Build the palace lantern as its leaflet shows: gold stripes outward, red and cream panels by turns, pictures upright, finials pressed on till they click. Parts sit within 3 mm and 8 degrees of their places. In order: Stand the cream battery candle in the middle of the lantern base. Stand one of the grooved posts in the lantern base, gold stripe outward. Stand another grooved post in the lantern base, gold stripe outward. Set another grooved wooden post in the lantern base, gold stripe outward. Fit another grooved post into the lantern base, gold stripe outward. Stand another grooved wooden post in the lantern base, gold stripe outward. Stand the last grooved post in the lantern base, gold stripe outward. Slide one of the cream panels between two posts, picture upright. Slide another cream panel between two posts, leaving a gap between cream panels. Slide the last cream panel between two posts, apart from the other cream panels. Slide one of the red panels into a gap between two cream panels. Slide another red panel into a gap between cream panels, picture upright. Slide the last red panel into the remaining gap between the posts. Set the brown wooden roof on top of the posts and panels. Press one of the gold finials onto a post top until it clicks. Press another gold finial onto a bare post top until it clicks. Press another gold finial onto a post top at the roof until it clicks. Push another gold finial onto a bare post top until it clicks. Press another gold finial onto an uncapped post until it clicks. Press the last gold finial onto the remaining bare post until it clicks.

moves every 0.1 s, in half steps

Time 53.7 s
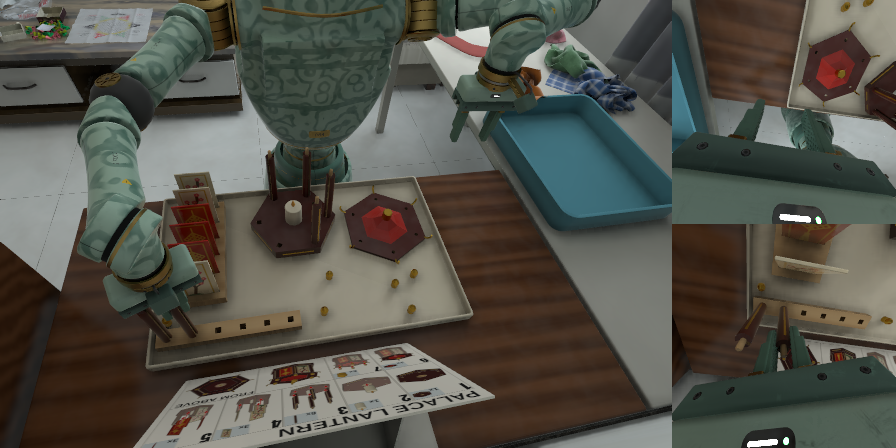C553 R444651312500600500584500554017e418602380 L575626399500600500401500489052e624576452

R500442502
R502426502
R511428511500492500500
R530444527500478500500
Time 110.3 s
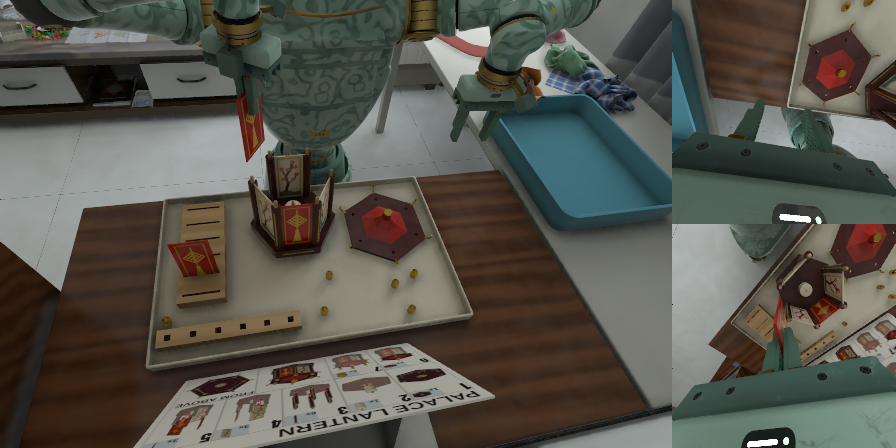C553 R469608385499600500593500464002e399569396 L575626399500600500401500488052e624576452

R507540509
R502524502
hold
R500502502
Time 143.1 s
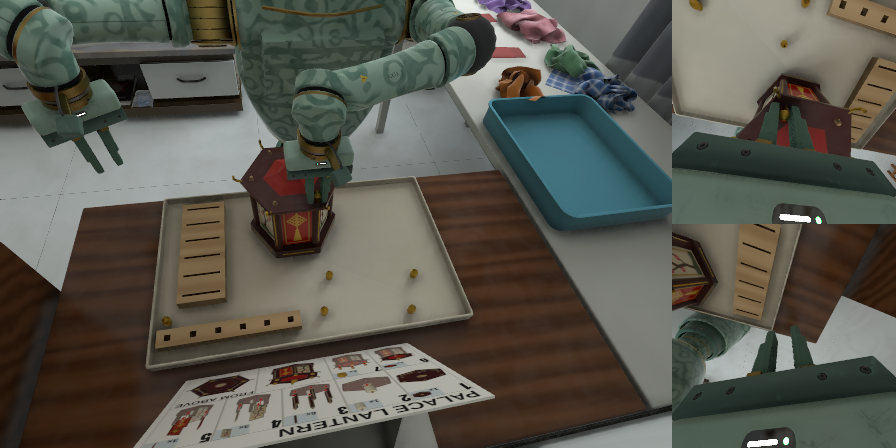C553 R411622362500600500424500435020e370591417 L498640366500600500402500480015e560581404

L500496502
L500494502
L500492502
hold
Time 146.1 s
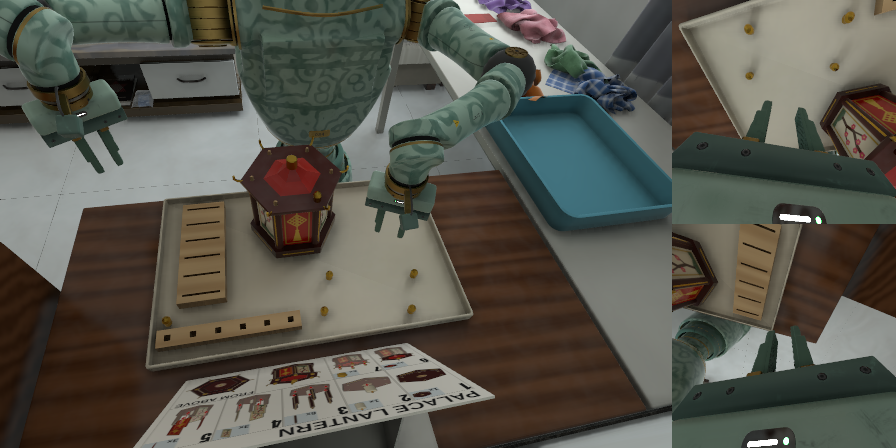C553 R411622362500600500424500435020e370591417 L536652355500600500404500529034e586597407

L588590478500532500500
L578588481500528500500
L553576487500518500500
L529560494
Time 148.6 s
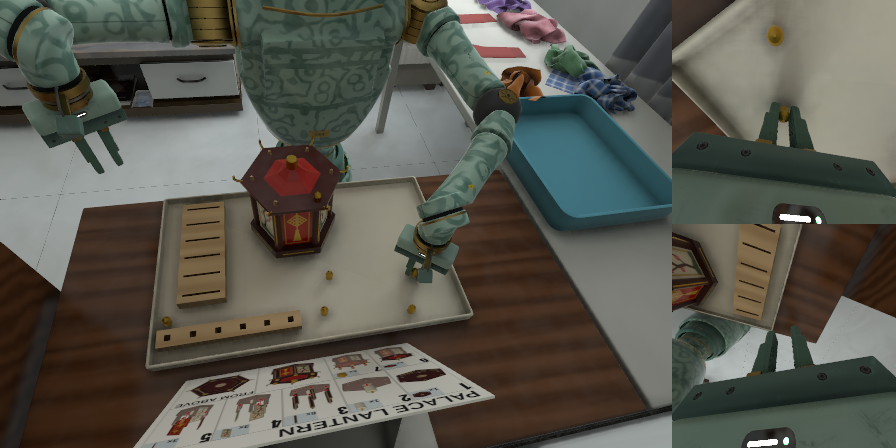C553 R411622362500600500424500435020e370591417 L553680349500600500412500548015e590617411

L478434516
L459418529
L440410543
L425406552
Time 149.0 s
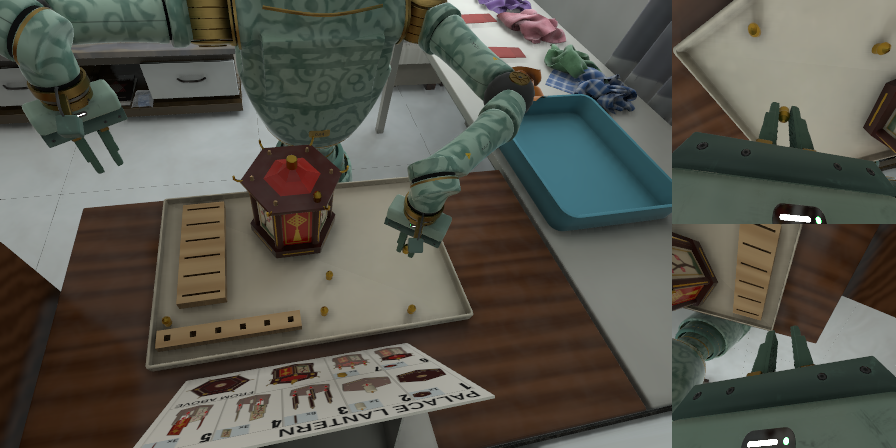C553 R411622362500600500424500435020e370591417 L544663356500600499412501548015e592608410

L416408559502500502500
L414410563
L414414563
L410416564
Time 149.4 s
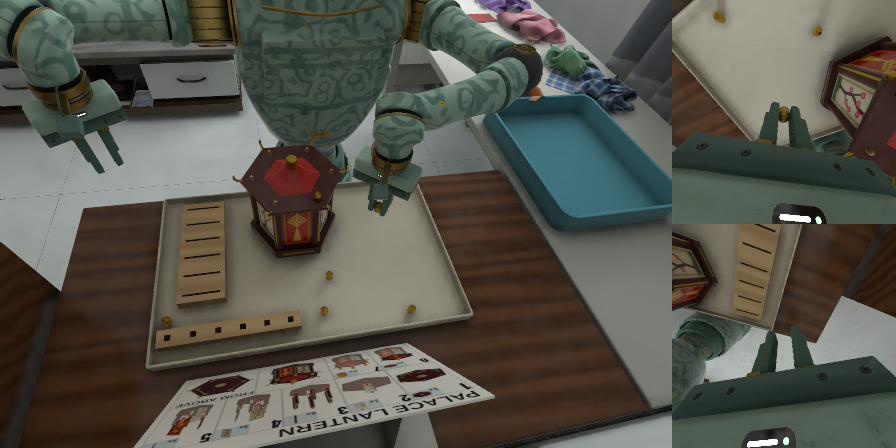C553 R411622362500600500424500435020e370591417 L529648367500600500412500548015e589594409

L408418566500500500500
L410422566
L416436561
L427454554
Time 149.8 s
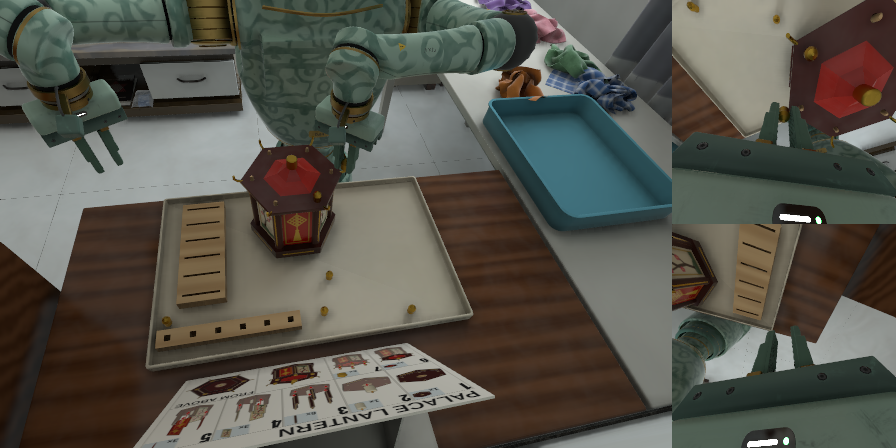C553 R411622362500600500424500435020e370591417 L509631382501600499412501548015e578579408

L451486536
L476514518
L493524507
L498518502
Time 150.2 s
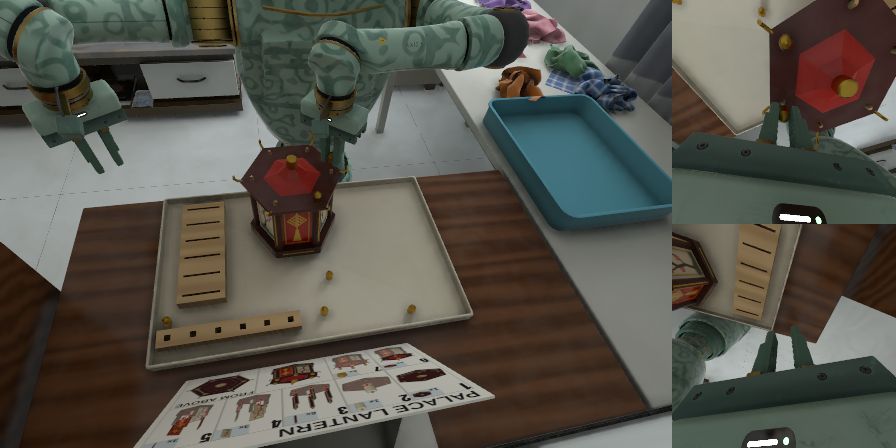C553 R411622362500600500424500435020e370591417 L505633385500600500412500548015e574578407

L498508502
L500504502
hold
hold
L500500500
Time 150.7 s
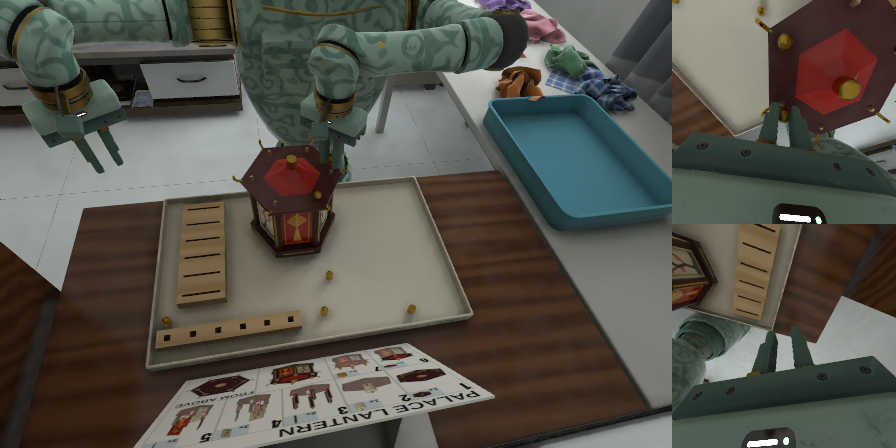C553 R411622362500600500424500435020e370591417 L505634385500600500412500548015e574579407

hold
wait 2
L502502502
L504508502
L504512500
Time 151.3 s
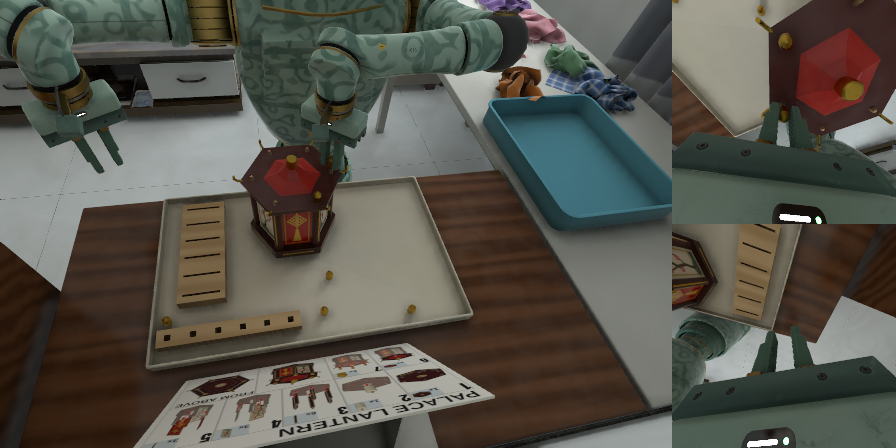C553 R411622362500600500424500435020e370591417 L505636385500600500412500548015e574580407

L504510500
L502508500
L500508502
L500510502
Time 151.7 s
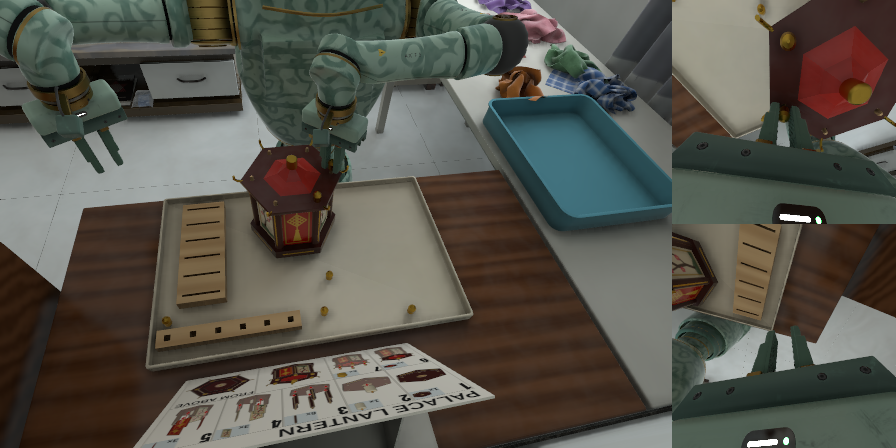C553 R411622362500600500424500435020e370591417 L505638385500600500412500548015e574581406

L500512502
L500512500
L500512500
L500512502
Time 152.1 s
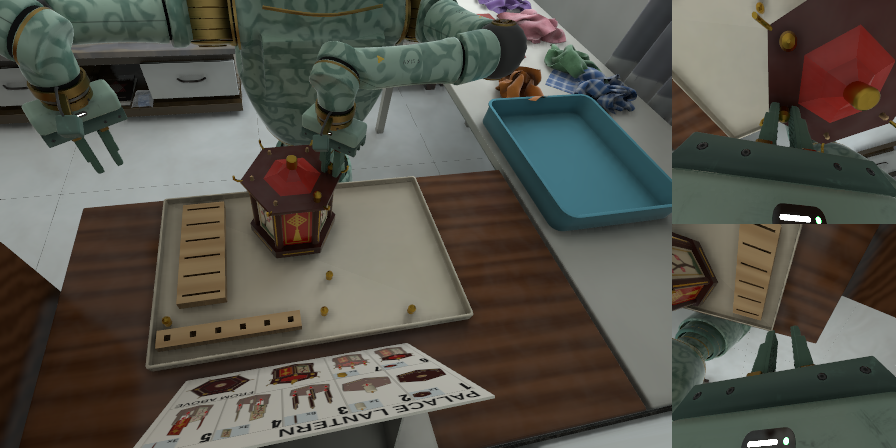C553 R411622362500600500424500435020e370591417 L505640385500600500412500548015e574583406

L502510502
L502514502
L502516500
hold
hold
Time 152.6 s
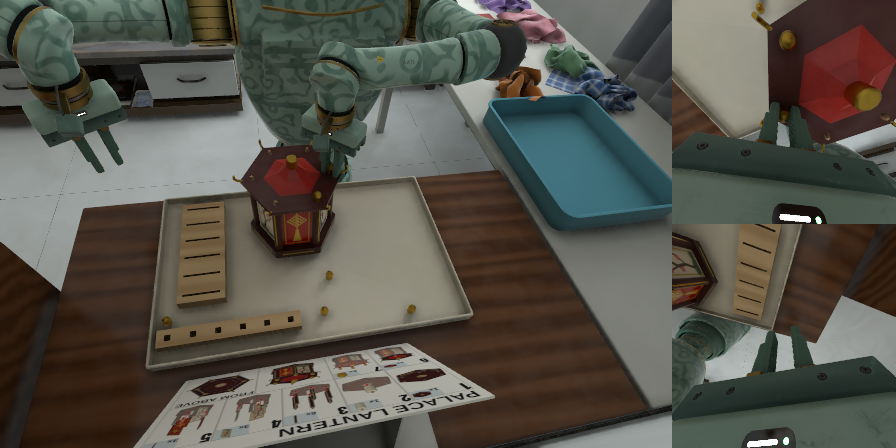C553 R411622363500600500424500435020e370591417 L505640385500600500412500548015e575583406

L500506502
L500498502
L500496500
L500494502
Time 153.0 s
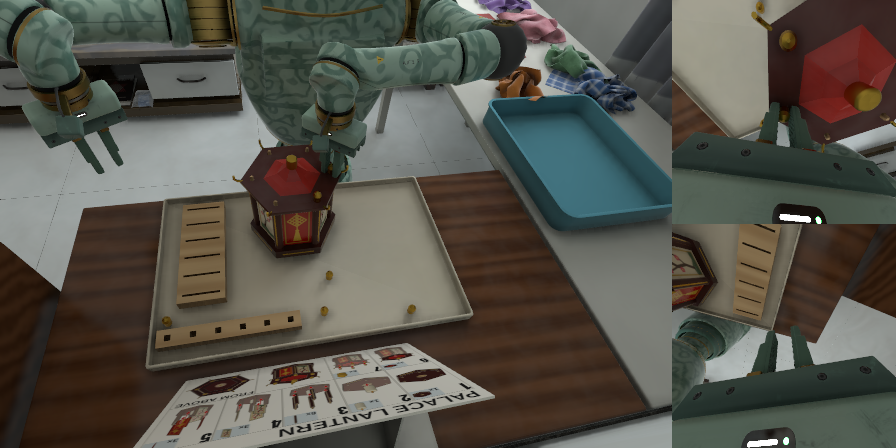C553 R411622362500600500424500435020e370591417 L505640385500600500412500548015e574583406

hold
hold
L502496500
hold
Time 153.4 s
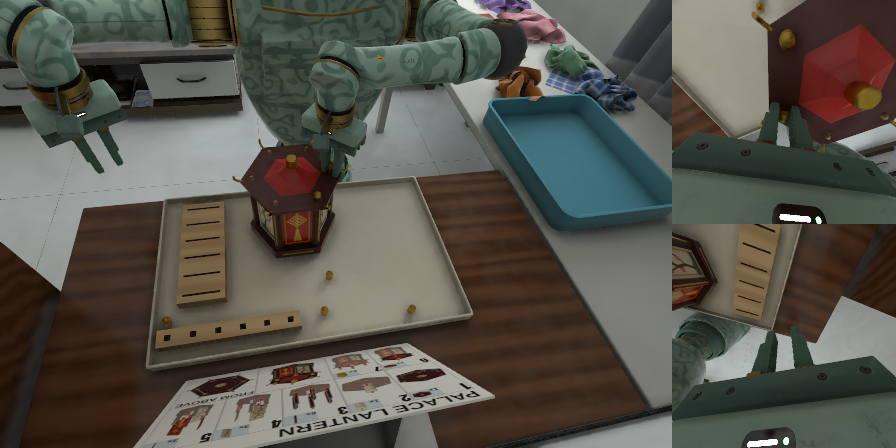C553 R411622362500600500424500435020e370591417 L505640385500600500412500548015e575582406

hold
hold
L500500502
L500504502500500500512
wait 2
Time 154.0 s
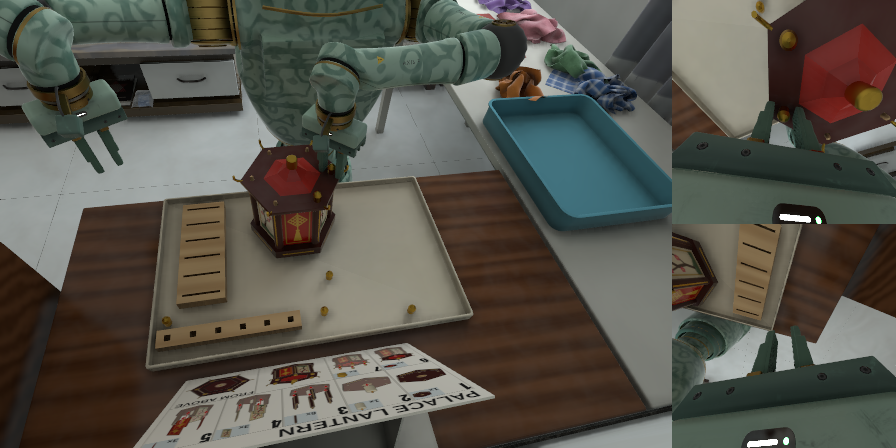C553 R411622362500600500424500435020e370591417 L505641385500600500412500548027e575583406

hold
L500496500
L500474500
L500448502
L500426502
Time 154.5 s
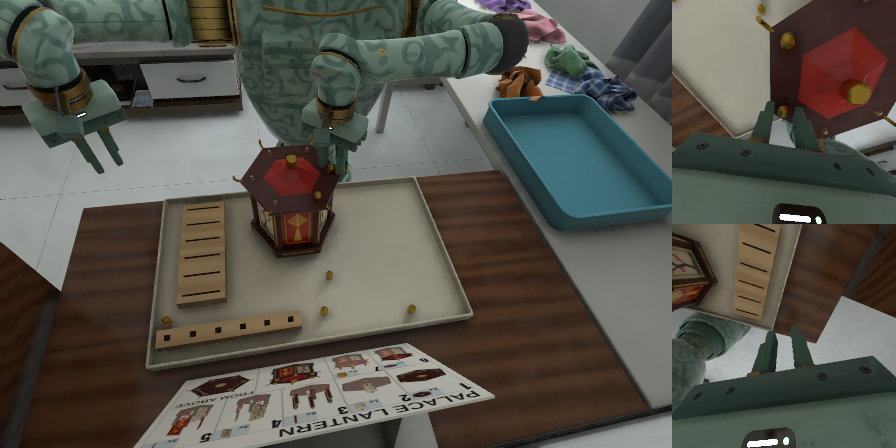C553 R411622362500600500424500435020e370591417 L505635385500600500412500548027e574579407

L500420500
L511444487500498502500
L525478470498494502507
L545516446496490502500
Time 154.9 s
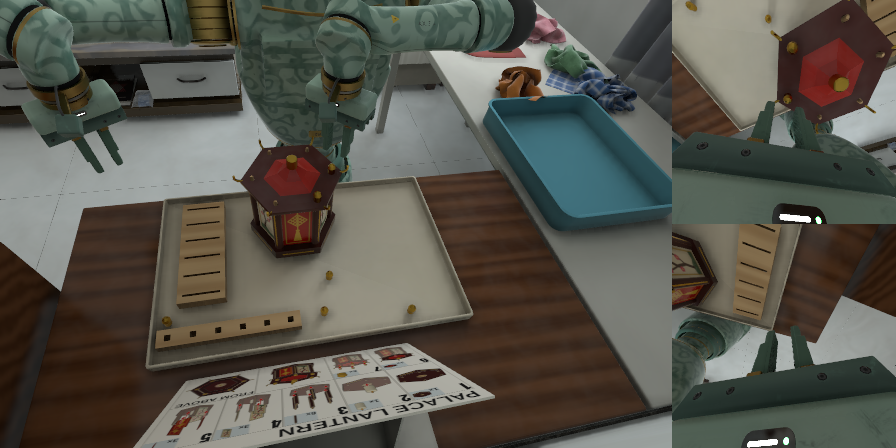C553 R411622362500600500424500435020e370591417 L508624382499600499412500547029e575573409

L561540427494488501500e537550493
L570558418494486503500
L572564414492484503500
L572570414492484501500
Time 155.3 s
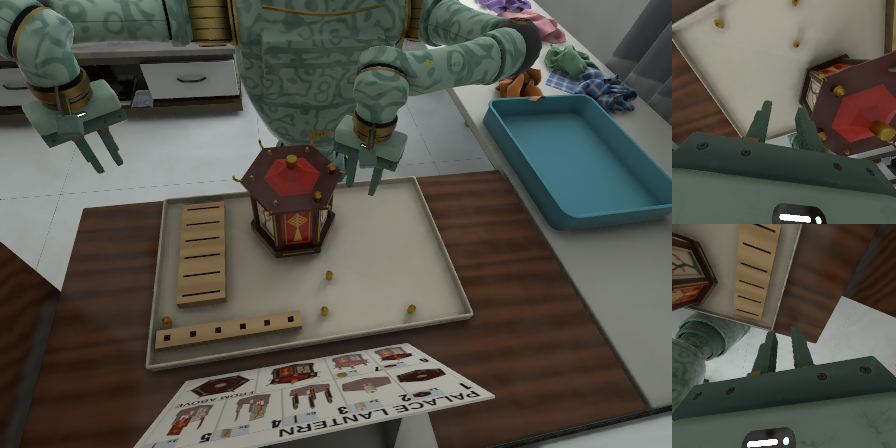C553 R411622362500600500424500435020e370591417 L520635366497600495407499538034e583584408

L570572414492484501500
L570574416490484501500
L570574418490482501500
L569576420490482501500
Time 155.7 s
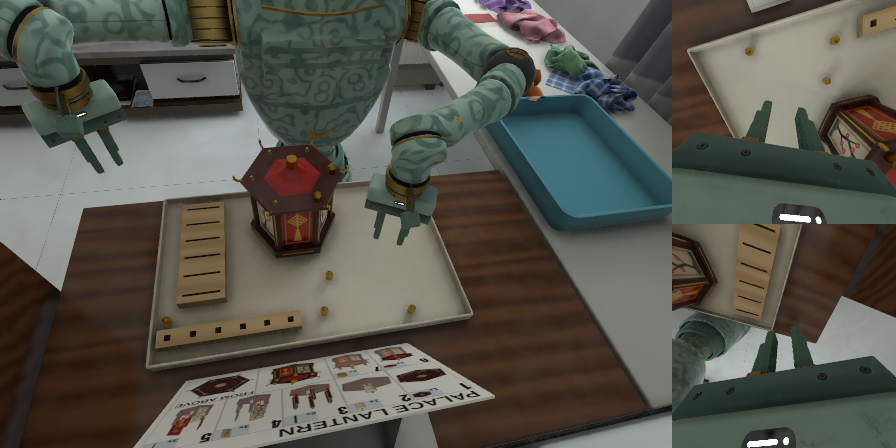C553 R411622362500600500424500435020e370591417 L535649348497599490404500526034e585597407

L565578419490484501500
L563582425492486501500
L556580435492490499500
L538570455494494499500
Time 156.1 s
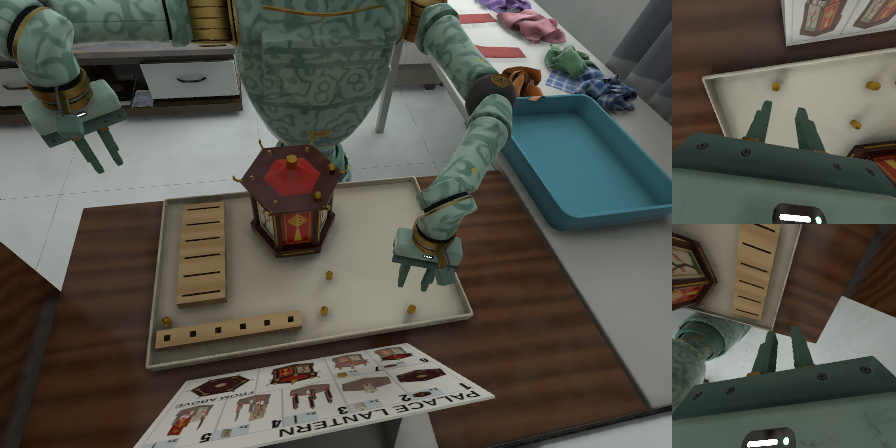C553 R411622362500600500424500435020e370591417 L547666332497599485401499517034e580608405

L518554476
L505534490
L500520498
L500510500
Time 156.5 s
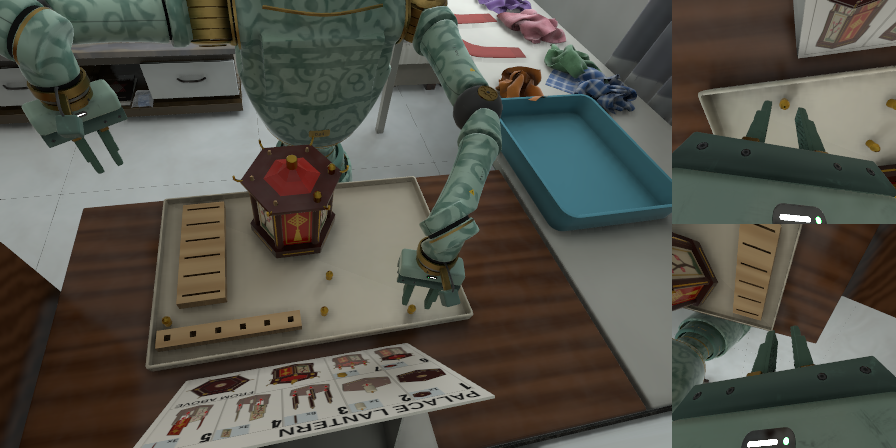C553 R411622362500600500424500435020e370591417 L550674328497599484401499516034e577613405

L500506500
hold
hold
L500498502
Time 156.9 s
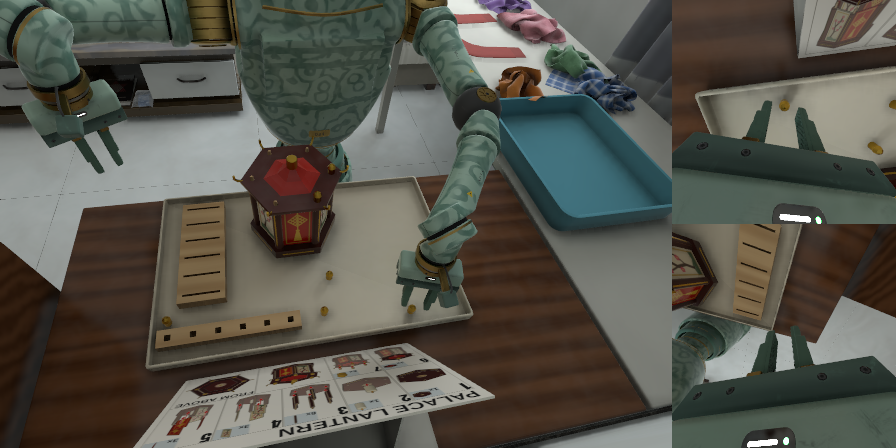C553 R411622362500600500424500435020e370591417 L550675328497599483401500516034e577613405

hold
hold
hold
L498510498
L498522496
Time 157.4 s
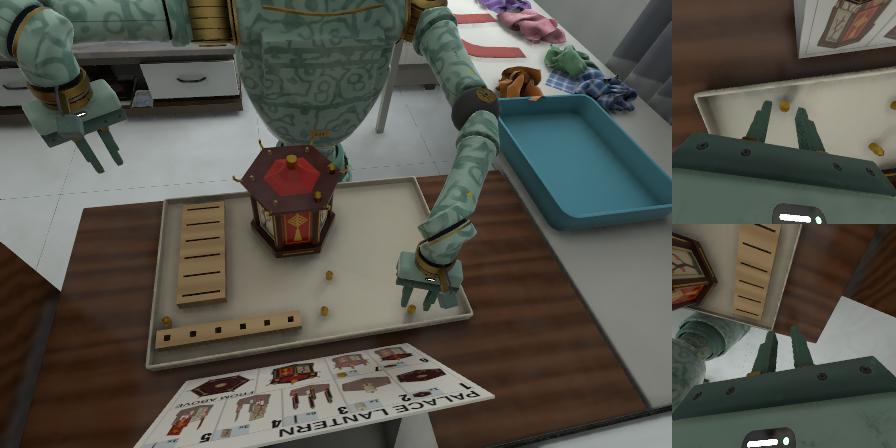C553 R411622362500600500424500435020e370591417 L550676328497599483401500516034e577614405

L496530496
L498528498
L500520500
L500510500
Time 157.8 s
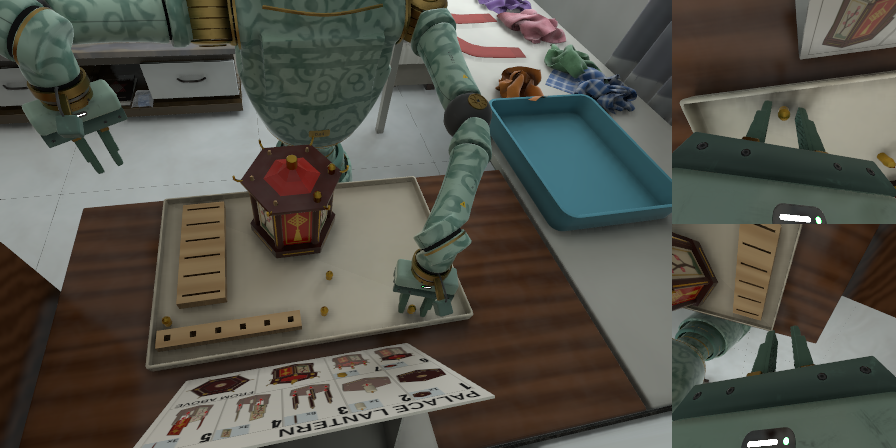C553 R411622362500600500424500435020e370591417 L549682327497599483401500515034e574617405

hold
L500500502498500500466
hold
L500500500500500500500
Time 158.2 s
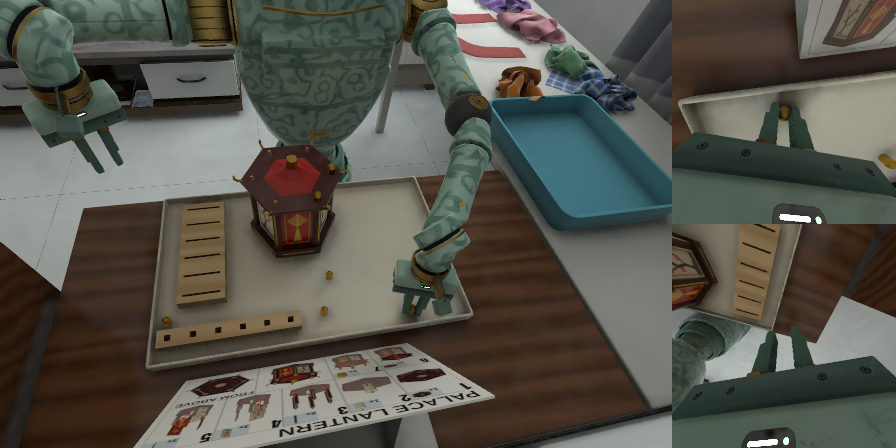C553 R411622362500600500424500435020e370591417 L549682327497598482401500516015e574617405

L500500500
L500496502
L500478502
L496456502
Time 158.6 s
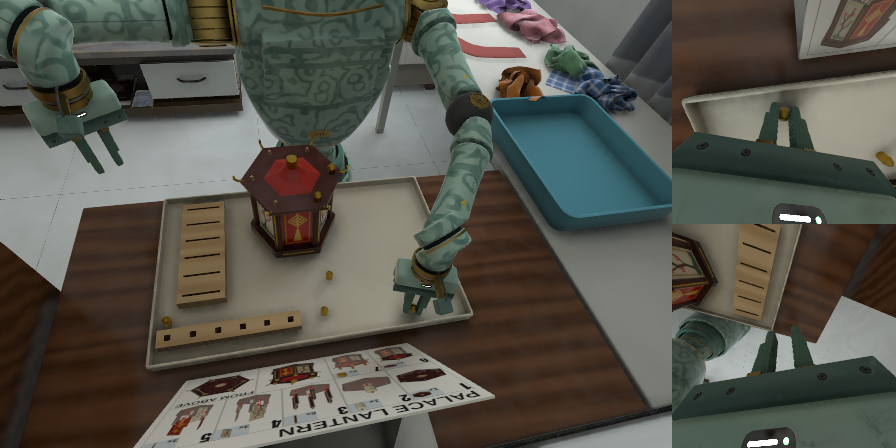C553 R411622362500600500424500435020e370591417 L549680327497598483401500516015e574617405

L477438510
L452428522e516458497
L427422536e510450497
L410418544
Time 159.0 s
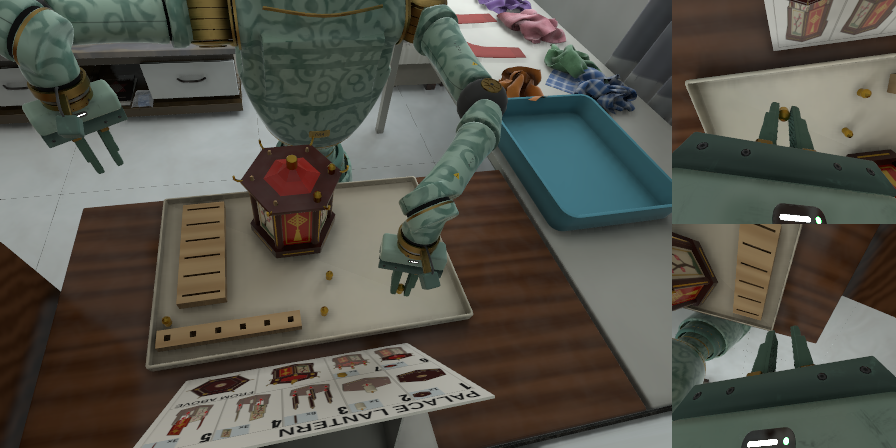C553 R411622362500600500424500435020e370591417 L538665333497598482401500516015e577609404

L401418548500500500500
L397420549
L393424551
L393426551
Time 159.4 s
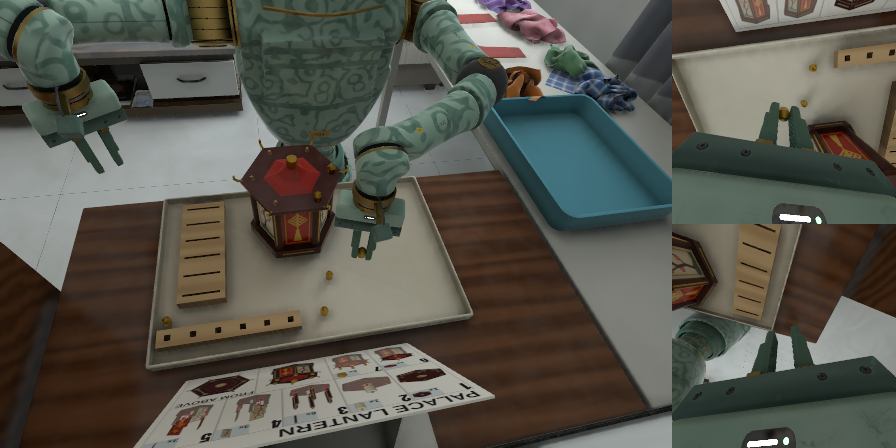C553 R411622362500600500424500435020e370591417 L520651342497598482401500516015e572598403

L393428553
L393430553
L391432553500500502500
L391436553
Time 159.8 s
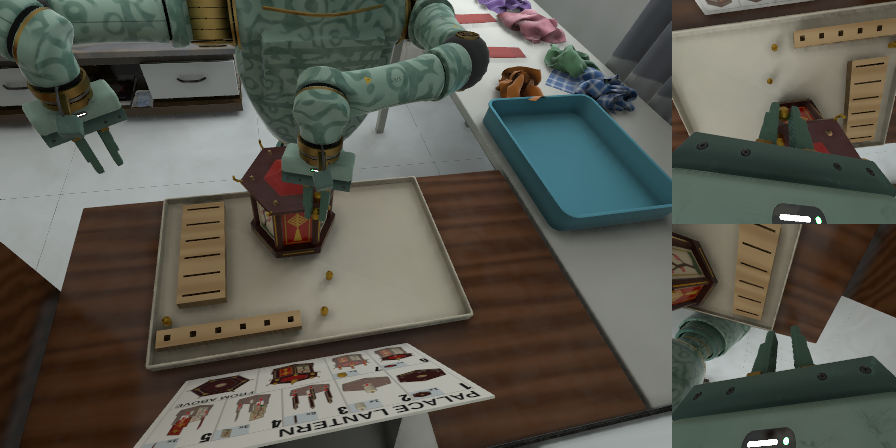C553 R411622362500600500424500435020e370591417 L498637353497598483401500515015e559587403

L399448549
L412464542
L441492529
L471516515
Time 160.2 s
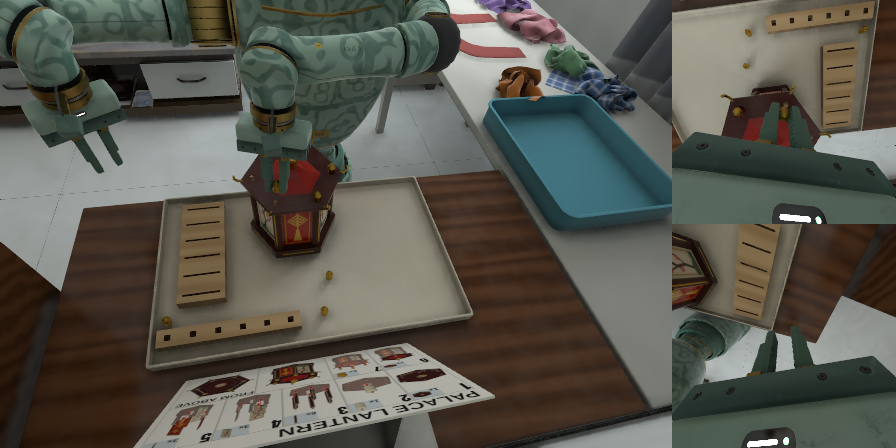C553 R411622362500600500424500435020e370591417 L479630362497599483401500515015e545581405

L492524505
L500518502
L500510502
L500504500
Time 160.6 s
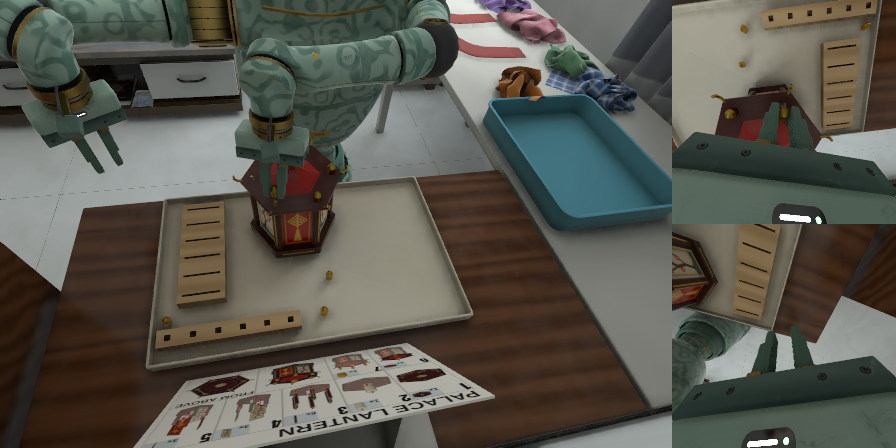C553 R411622362500600500424500435020e370591417 L479634362497598483401500516015e545584404

hold
hold
hold
L500504502
L500508502
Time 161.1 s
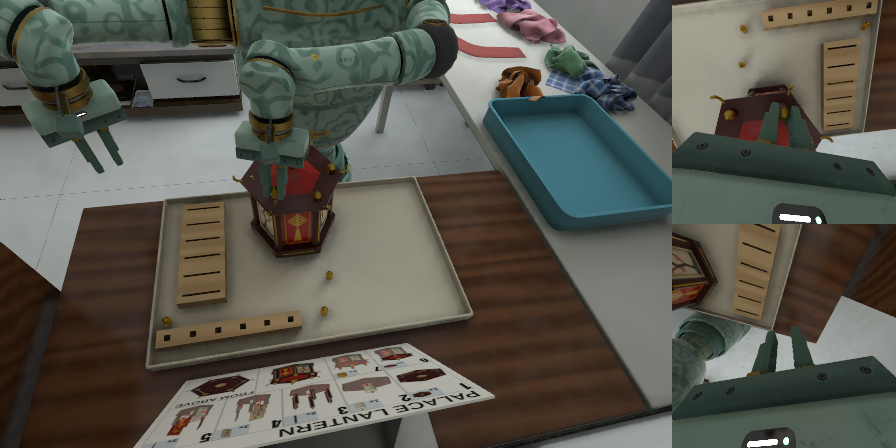C553 R411622362500600500424500435020e370591417 L479634362497598483401500516015e545584404

L500510500
L500510500
L500510502
L500510502
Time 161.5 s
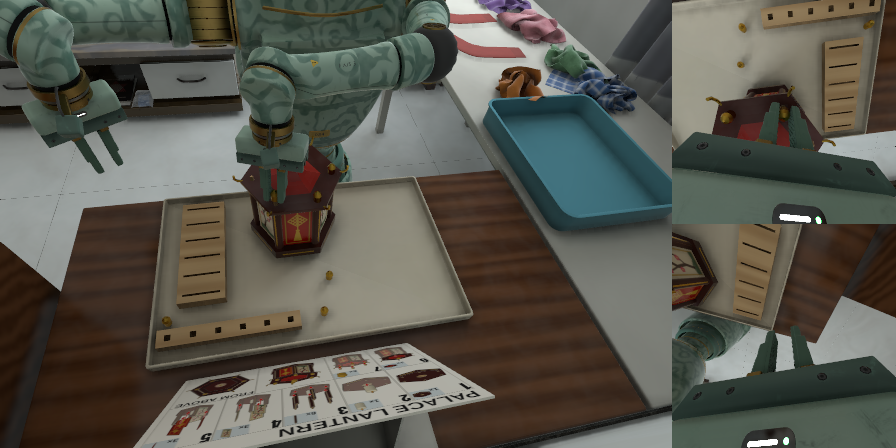C553 R411622362500600500424500435020e370591417 L479637362497598483401500516015e545585404

L500510502
L500510502
L500510500
L500512500
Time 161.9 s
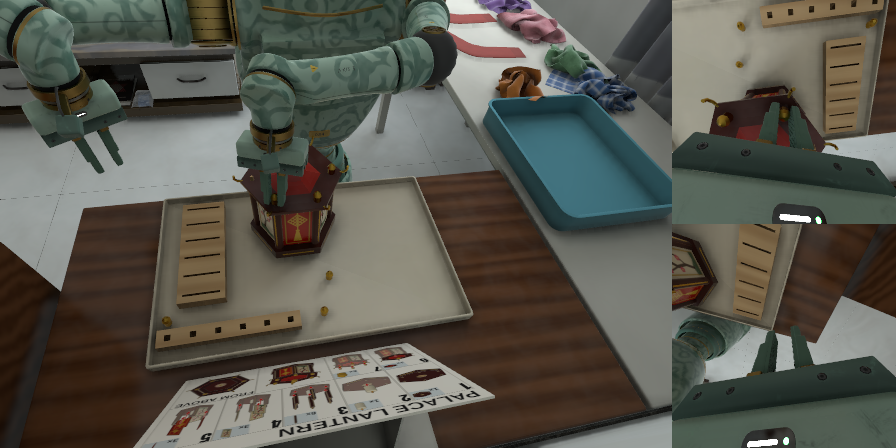C553 R411622362500600500424500435020e370591417 L479639362497598483401500516015e545587403

L500512502
L500512502
L502512502
L502516500
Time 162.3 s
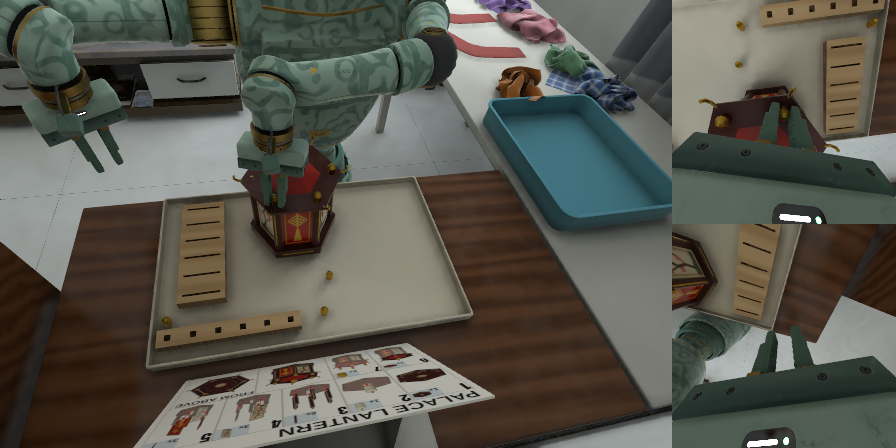C553 R411622363500600500424500435020e370591417 L479640362497598482401500516015e546587403

L500516500
hold
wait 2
L500506500
L500498500
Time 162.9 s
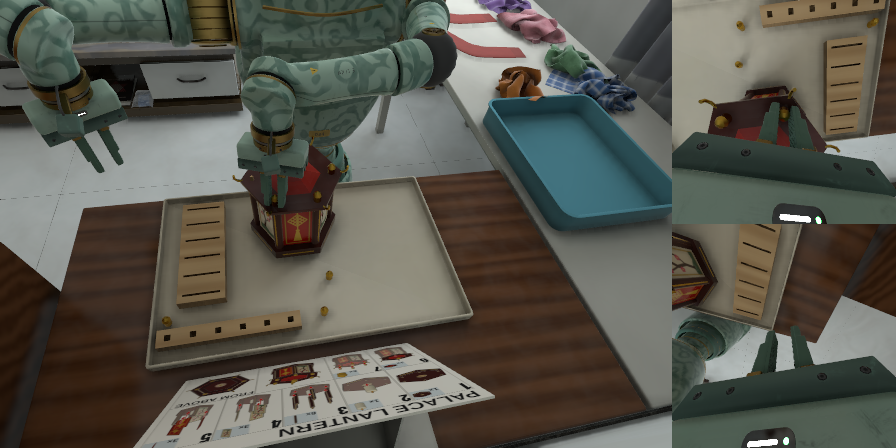C553 R411622363500600500424500435020e370591417 L479640362497598483401500516015e545587403

L500494500
hold
L500494502
hold
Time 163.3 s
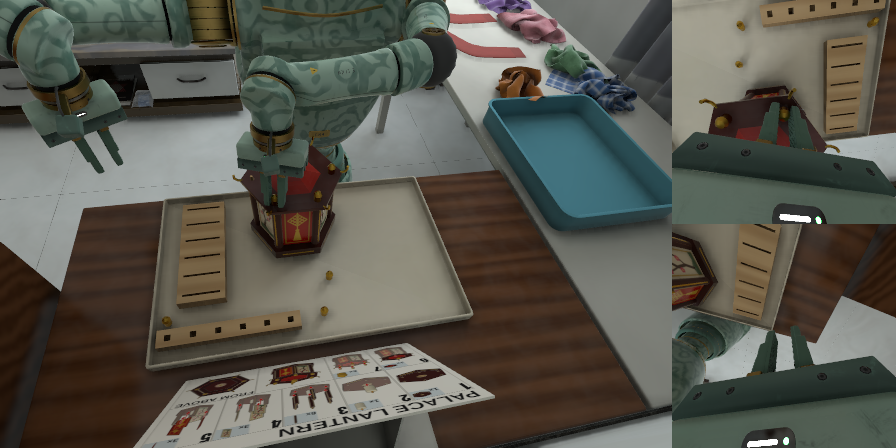C553 R411622362500600500424500435020e370591417 L479639362497599483401500516015e545587403

hold
L500500502
L500502502500500500512
hold
hold
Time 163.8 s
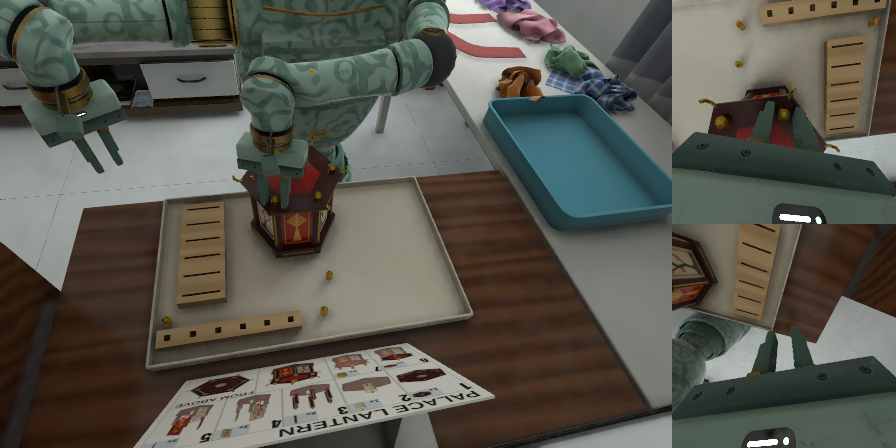C553 R411622362500600500424500435020e370591417 L479640362497599483401500516027e545587403

hold
R504500500500500500514 L500496500
R523506492500498500500 L500472500
R546510480502498500500 L502444502
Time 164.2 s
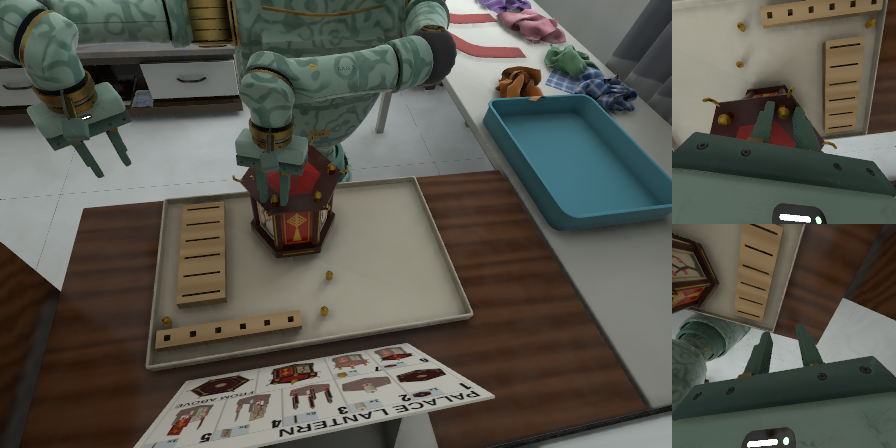C553 R414623361500600500424500435034e371591416 L479636362497599483401500516027e545586404

R572514458504496502500 L506416505
R588518439504496504500 L515404507
R597522426504494504500 L549416518502500500500
R601520425504494502500 L586442532504500500500
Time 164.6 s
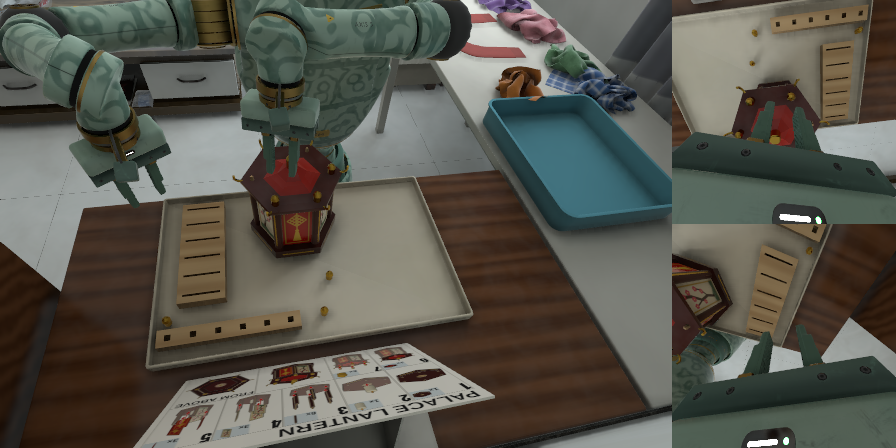C553 R432627348497600504427501432034e383588401 L485619365497599483401500516027e548576406

R607520427502494502500 L613470544506500499500
R608520433502494504500 L624490549508498499500
R609520443502494504500 L626504551508500499500
R614522454502494504500 L628514553508500499500
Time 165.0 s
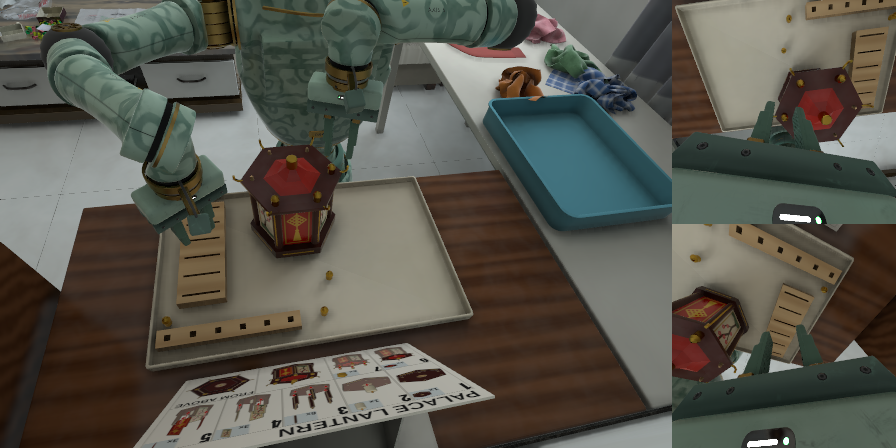C553 R454632335494600507429501429034e406587385 L510617374497599487401499516027e574572410

R621522469502494504500 L628518553510500497500
R624522483502494504500 L628520553510500497500
R624524501502494504500 L626520551510500497500
R623526517502494504500 L626522553510500499500e603528563
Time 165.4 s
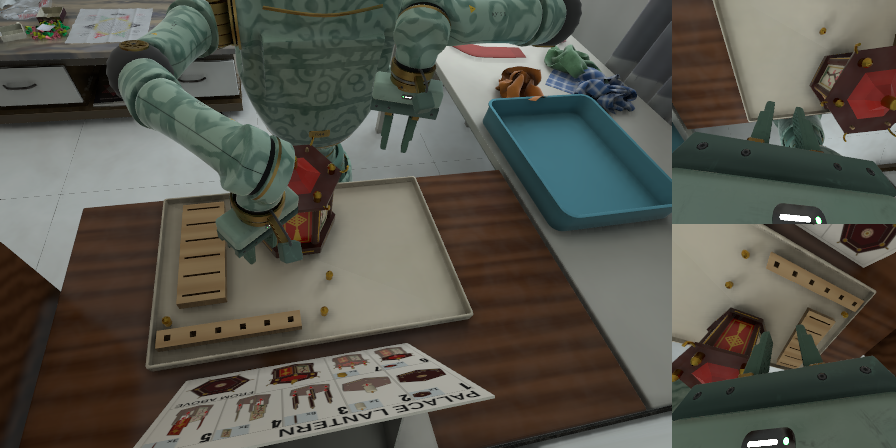C553 R480637333490599509433500426034e431588379 L536621384498600493401499516027e599574420

R619526535502494504500 L628522553510500497500e600532573
R612528546502494502500 L628522553508500497500e591530582
R598532555502494502500 L626518553508498497500e582530590
R579534555502496502500 L618516551508498499500
